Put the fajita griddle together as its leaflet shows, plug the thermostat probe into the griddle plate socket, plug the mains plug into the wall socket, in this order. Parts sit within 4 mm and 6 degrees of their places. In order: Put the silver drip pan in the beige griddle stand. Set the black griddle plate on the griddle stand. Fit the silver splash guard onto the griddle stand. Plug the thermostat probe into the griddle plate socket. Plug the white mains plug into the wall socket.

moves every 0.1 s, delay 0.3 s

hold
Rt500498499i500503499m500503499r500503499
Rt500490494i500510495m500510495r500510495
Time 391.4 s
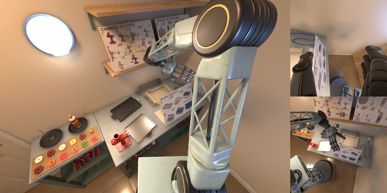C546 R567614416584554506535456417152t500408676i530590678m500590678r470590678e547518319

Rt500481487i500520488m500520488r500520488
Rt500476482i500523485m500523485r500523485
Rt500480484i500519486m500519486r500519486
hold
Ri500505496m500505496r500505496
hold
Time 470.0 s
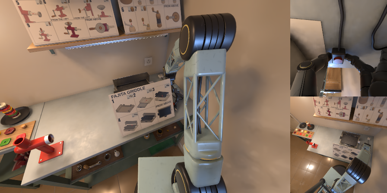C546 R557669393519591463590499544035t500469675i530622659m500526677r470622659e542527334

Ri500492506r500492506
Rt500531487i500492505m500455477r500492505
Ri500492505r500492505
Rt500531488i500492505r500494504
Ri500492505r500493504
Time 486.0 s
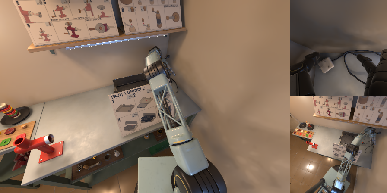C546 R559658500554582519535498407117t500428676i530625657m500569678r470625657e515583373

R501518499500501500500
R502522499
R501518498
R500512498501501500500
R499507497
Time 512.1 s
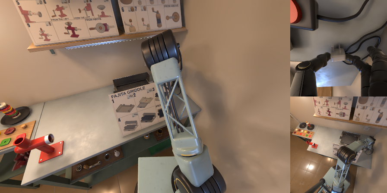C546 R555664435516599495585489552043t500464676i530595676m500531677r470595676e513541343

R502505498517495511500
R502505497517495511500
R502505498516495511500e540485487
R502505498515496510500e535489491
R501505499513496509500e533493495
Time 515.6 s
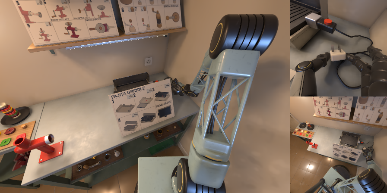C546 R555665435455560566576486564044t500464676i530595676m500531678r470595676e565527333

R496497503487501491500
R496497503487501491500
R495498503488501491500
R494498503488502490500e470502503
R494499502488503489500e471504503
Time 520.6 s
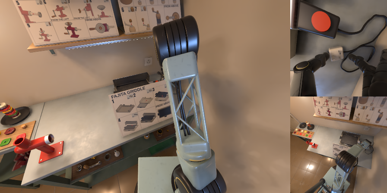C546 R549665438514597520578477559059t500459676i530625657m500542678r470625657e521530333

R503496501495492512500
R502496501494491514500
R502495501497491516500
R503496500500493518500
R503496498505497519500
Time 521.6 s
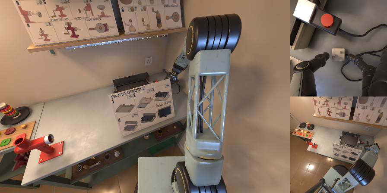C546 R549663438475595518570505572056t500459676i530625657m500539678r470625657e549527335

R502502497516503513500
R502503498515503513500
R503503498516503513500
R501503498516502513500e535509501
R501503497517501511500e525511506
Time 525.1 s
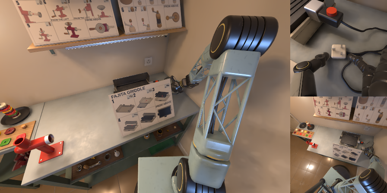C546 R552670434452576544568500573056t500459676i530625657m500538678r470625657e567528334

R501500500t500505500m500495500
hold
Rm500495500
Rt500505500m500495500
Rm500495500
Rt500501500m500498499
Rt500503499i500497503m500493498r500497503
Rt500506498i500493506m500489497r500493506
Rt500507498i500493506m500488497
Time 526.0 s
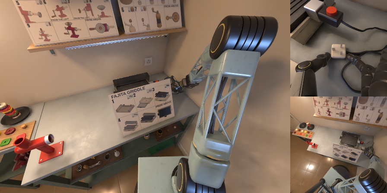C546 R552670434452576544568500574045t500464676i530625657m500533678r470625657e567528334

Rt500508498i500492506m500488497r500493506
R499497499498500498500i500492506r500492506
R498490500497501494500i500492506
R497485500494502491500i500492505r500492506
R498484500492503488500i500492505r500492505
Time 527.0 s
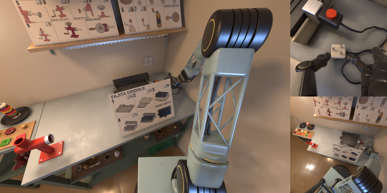C546 R552665434467587537570496571043t500465675i530606671m500531678r470608669e555523329

R499493499486507485500e468507508
R500495499485508485500i500494503r500496502e466511514
R500497498483509486500
R501498498483510486500
R501499497483511487500
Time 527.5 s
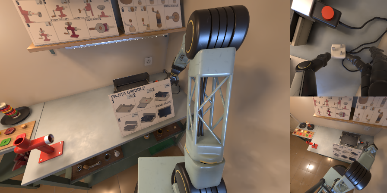C546 R552660433492598519575493565043t500465675i530599674m500531678r470598675e541523329

R500500497482510487500
R501501498481509488500
R501503500480509490500
R501503500480508491500
R501505501479507492500
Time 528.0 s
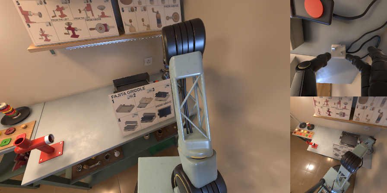C546 R552659431515598490584493554043t500465675i530596676m500531678r470595676e526533339

R500506501478507493500
R501507501478507494500
R501506501480507495500
R500504501484505496500
R500503500489503498500
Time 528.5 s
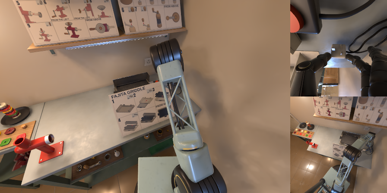C546 R553660431525586456590496544043t500465675i530596676m500531678r470595676e520553357

R501502499494502499500
hold
R500500500
hold
hold
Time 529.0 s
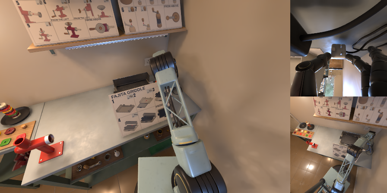C546 R553662430526572436593500537043t500465675i530596676m500531678r470595676e521570368

R500501500
R500503500
R500504500
R500504500
R501504500
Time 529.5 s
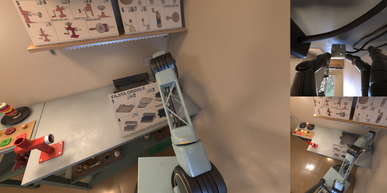C546 R553662431526572435593500537043t500465675i530596676m500531678r470595676e521570369

R501504500
R500504500
R500499500
hold
hold
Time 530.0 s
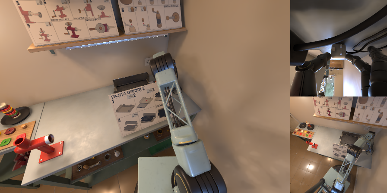C546 R553664431526572435593500537043t500465675i530596676m500531678r470595676e521571369

R500500499
hold
hold
R500501501
R499502503
R499502504
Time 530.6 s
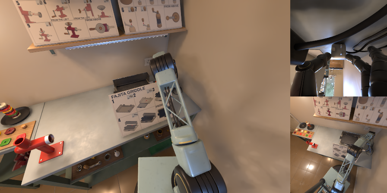C546 R553664431526572435593500537043t500465675i530596676m500531678r470595676e521571369

R498502504
R498502504
R498501504
R499501503
hold
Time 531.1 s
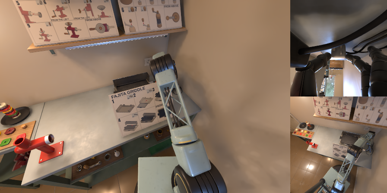C546 R552664432526571435593500537043t500465675i530596676m500531678r470595676e521573370

hold
R500501501506499503500
R500501502511498505500
R500499501515496507500
R500500501516495508500
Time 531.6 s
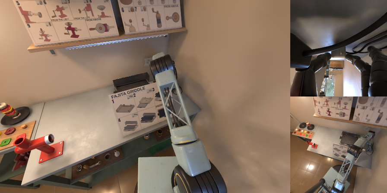C546 R552664433526572435593500537043t500465675i530596676m500531678r470595676e521574371

R499500500517495508500
R499500500516495508500
R499500500516495508500
R500501500516495509500
R500501500517495509500
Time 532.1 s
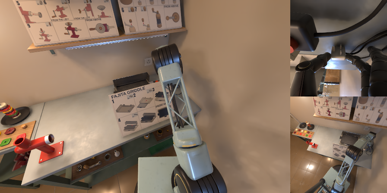C546 R551664434520588457590501543043t500465675i530596676m500531677r470595676e522558361

R500501500516496508500
R500501500510497505500
hold
R499503501501500501500
R500502500
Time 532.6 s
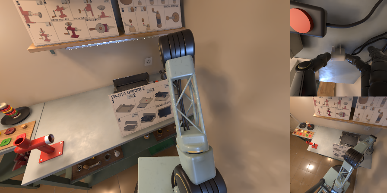C546 R551664435510598483586500551043t500465675i530596676m500530677r470595676e527541348

hold
R500502500503499503500
R500503500508497507500
R501503500512495510500
R501503500513494511500
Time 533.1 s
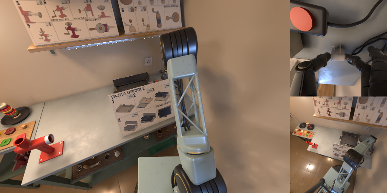C546 R551664435510598485586499551043t500464675i530596676m500531677r470595676e528539346

R500504500513494511500
R500504500513495511500
R501504499514495511500
R501505499514495512500
R501505500513495512500
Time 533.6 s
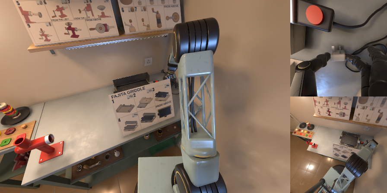C546 R551664436495600505581501559043t500464675i530596676m500530677r470595676e537531339

R500505500513495512500
R500505500513495511500e533496493
R501505499513495512500e531498495
R501505501511496510500e525501498
hold
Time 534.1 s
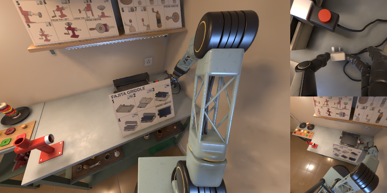C546 R550665436476593527575500566043t500464676i530596676m500530676r470595676e552525332

hold
R499504500500499501500
hold
R499504500
hold
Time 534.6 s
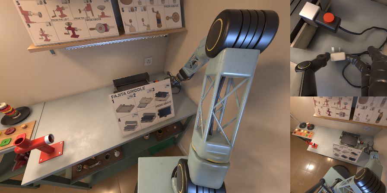C546 R551665436466587536572499569043t500464675i530596676m500530677r470595676e561524330

hold
hold
hold
hold
hold
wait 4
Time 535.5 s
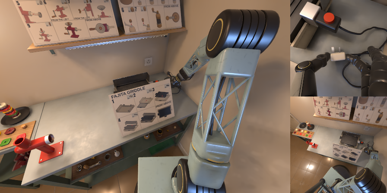C546 R550665436466587536572499570043t500464675i530596676m500530676r470595676e561524330

hold
hold
hold
hold
hold
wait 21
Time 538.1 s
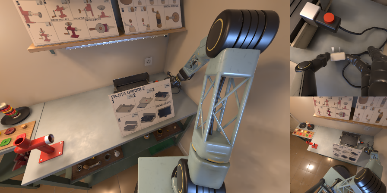C546 R550665436466587536572499570043t500464675i530596676m500530676r470595676e561524330

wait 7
Re497502504
Re493502504
Re490502504
Re490502504
R499504500501500501500
R498504501504500503500
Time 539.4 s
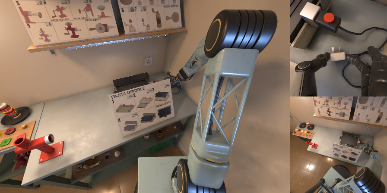C546 R550665436466587536572499570043t500464675i530596676m500530677r470595676e559524330

R498505502507500506500
R497505502509499509500e526504502
R497506502511499510500
R498505501511500510500
R499505501511500510500
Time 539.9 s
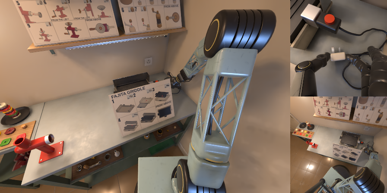C546 R550665437463583541572498569043t500464675i530596676m500530677r470595676e560524330

R498505502511500510500
R498505502510500509500
R499504502
hold
hold
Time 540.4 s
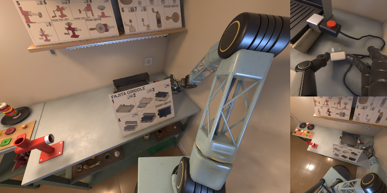C546 R549666437451568554572497569043t500464675i530596676m500531677r470595676e573527330

hold
R498504502
R497504502
R496505503501499500500
R495505504
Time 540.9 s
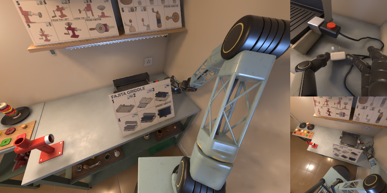C546 R549666438448563558572496569043t500464675i530596676m500531677r470595676e576528331

R495505505
R494505506500500500500
R494505505
R494505505
hold
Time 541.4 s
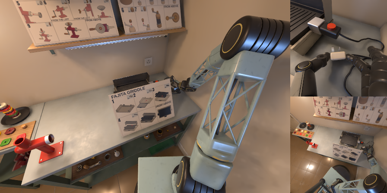C546 R548666439448563558572495569043t500464675i530596676m500531677r470595676e576529332

hold
R499504501500500500500
hold
hold
R501493498501500502500
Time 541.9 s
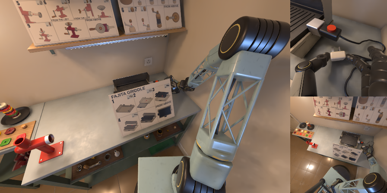C546 R546666440448563558572495569043t500464675i530596676m500531677r470595676e575529333

R502480495502500503500
R503464493502502507500
R502455493500504510500
R501456497498506514500
R498461501497508516500
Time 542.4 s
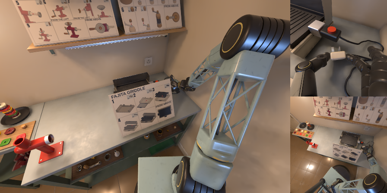C546 R546663439448561560572495569044t500464675i530596676m500531677r470595676e575527330

R496468506496508518500
R494472508495508518500e497497495
R494476510494508518500e496499499
R492479511494508518500
R492482512494508518500
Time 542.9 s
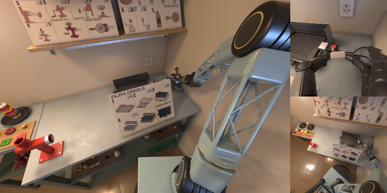C546 R546643438442550564579515560044t500464675i530596676m500531677r470595676e574520320

R492484513494507518500
R490486514494506517500
R490487516494506517500
R489489517493506518500
R488491517493506518500
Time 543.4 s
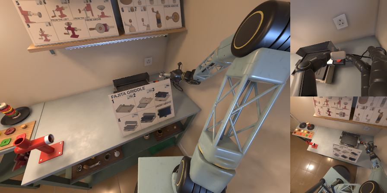C546 R542632444437539567576546545044t500464675i530596676m500531677r470595676e574521320

R487493518493505518500
R486495519493505518500
R486497521493504518500
R486498522493504518500
R484500523493503519500
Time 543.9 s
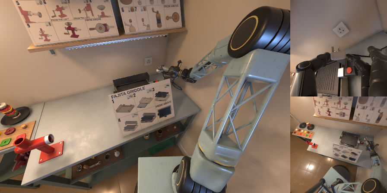C546 R536627453433528569562572531044t500464675i530596676m500531677r470595676e576524325

R483503525493503519500
R481506527493503518500
R480509528493502518500
R478512530494501518500
R478515531495501516500
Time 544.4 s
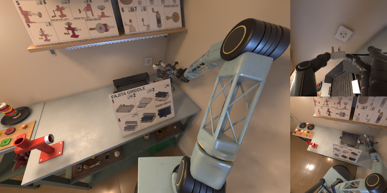C546 R528626464431515571537592516044t500464675i530596676m500531677r470595676e579532336

R480516527497500512500
R483516522499500508500
R487516519501500505500
R488515517502500504500
R491509511
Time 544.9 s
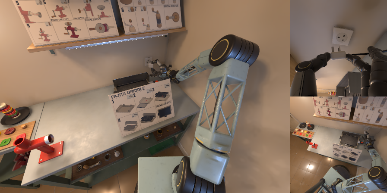C546 R517632479429503570510599506044t500464675i530596676m500531677r470595676e582547351

hold
R500499500
hold
hold
hold
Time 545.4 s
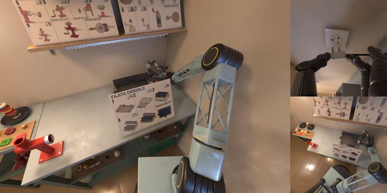C546 R512637486429498570504600507044t500464675i530596676m500532678r470595676e582557359

hold
hold
hold
hold
hold
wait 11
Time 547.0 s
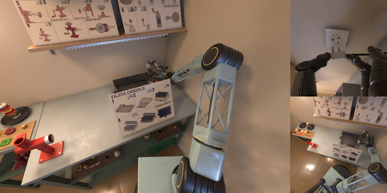C546 R512637486429498570504600507044t500464675i530596676m500532678r470595676e582557359

hold
hold
hold
hold
hold
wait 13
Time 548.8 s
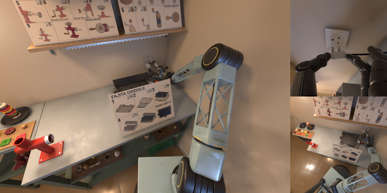C546 R512637486429498570504600507044t500464675i530596676m500532678r470595676e582557359

hold
hold
hold
hold
hold
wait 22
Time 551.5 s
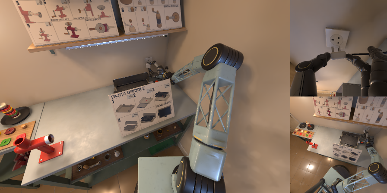C546 R512637486429498570504600507044t500464675i530596676m500532678r470595676e582557359

hold
hold
hold
hold
hold
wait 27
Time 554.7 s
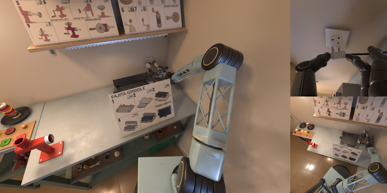C546 R512637486429498570504600507044t500464675i530596676m500532678r470595676e582557359

hold
hold
hold
hold
hold
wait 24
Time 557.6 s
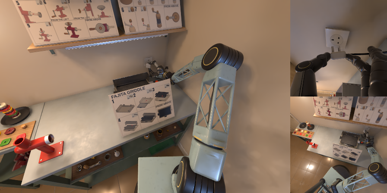C546 R512637486429498570504600507044t500464675i530596676m500532678r470595676e582557359

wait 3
R499500501501499500500
R499502502501497500500
R498503504500496500500
R498503505500496500500
R497502505500496500500
R497503504500495500500
R498502504500495500500
R498502504500495501500
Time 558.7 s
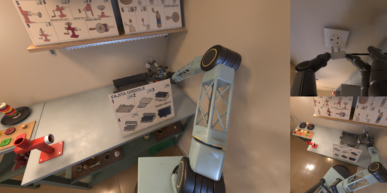C546 R512638487426498567504600508044t500464675i530596676m500532678r470595676e582559361

R498502505500496501500
R498502505501497500500
R500500505
R501500504500500500500
R502500504
